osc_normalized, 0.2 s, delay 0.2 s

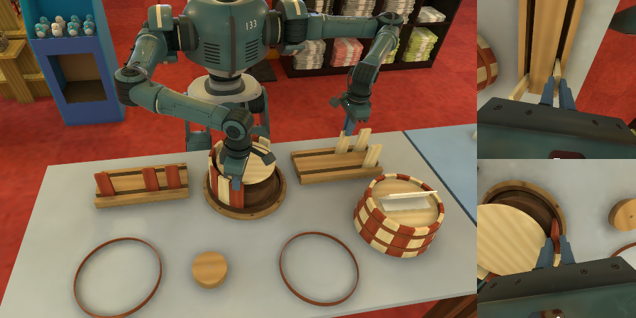R 528 -47 131, -1 0 -100, 92 -39 0, 15. L 353 349 125, 0 0 -100, -100 1 0, 11. Base. Camera 1133 -154 830, -70 13 -70, 17 99 1

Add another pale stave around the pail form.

[0.000, 0.000, 0.031, 0.000, 0.000, 0.000, 0.55, 0.000, 0.000, 0.050, 0.000, 0.000, 0.000, 1.00, 0.000, 0.000, 0.000]
